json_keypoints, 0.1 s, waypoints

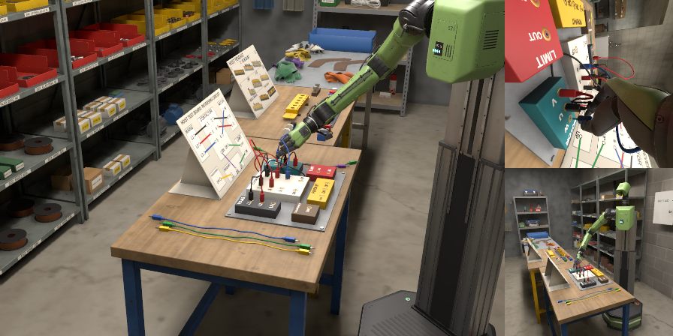R 386 -466 880, 58 -50 -65, 70 71 8, 2, tips 15 33 124, 16 56 126, 6 45 62, -11 43 55. Base. Camera 1469 1202 1676, -46 -79 -40, -87 50 1
{"arm": {"points": [316.6, -406.2, 957.2, 378.0, -474.1, 878.8, 393.6, -458.2, 880.5], "thumb": [15.3, 33.1, 124.3], "index": [16.0, 56.0, 125.9], "middle": [6.3, 44.7, 62.3], "ring": [-10.7, 43.2, 55.3]}, "base": [0.0, 0.0, 0.000]}

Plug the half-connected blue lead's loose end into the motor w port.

{"arm": {"points": [320.2, -407.8, 953.0, 382.2, -475.3, 874.9, 396.5, -461.0, 876.4], "thumb": [16.4, 43.6, 121.0], "index": [17.9, 44.8, 121.9], "middle": [6.2, 44.3, 63.2], "ring": [-9.7, 41.8, 56.3]}, "base": [0.5, 0.0, 0.000]}
